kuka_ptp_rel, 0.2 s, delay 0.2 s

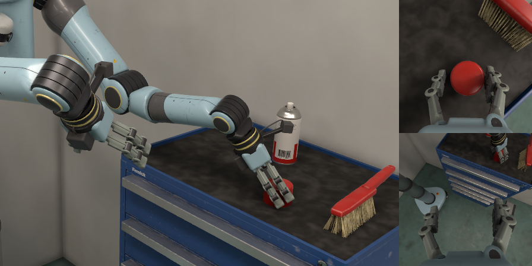R joints 78 -6 22 41 -108 80, 622 -29 219, -25 62 -74, 90 43 6, 104. L joints 44 8 56 -20 -76 -134, 681 416 21, 37 44 -82, 77 -64 -1, 80. Torso joints 562. Camera 1443 -688 677, -63 68 -37, 72 70 6

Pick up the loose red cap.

L: PTP_REL {A1 -0.05, A2 0.02, A3 0.15, A4 0.03, A5 -0.12, A6 -0.05}
L: GRIP(54.6)
